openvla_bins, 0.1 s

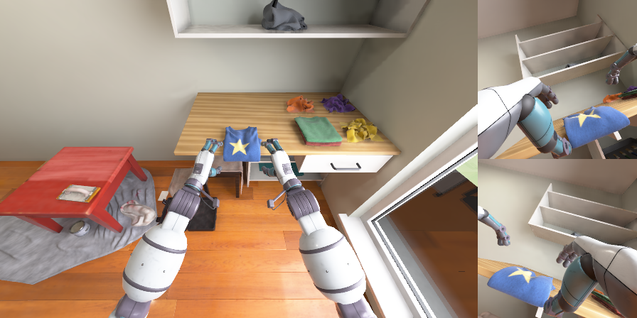R 114 -10 694, -34 -23 91, 0 -97 -24, 90, tips 21 3 153, 30 113 155, 6 113 154. L -89 -10 697, 33 -23 92, 1 97 24, 90, tips 21 -2 153, 30 -113 155, 5 -113 155. Base. Head 0 46. Camera 1350, 0 -69 -72

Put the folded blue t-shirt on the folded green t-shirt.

125 134 132 136 128 128 192 128 128 128 128 128 128 128 128 128 131 134 132 137 128 128 192 128 128 128 128 128 128 128 128 128 128 128 128 128 128
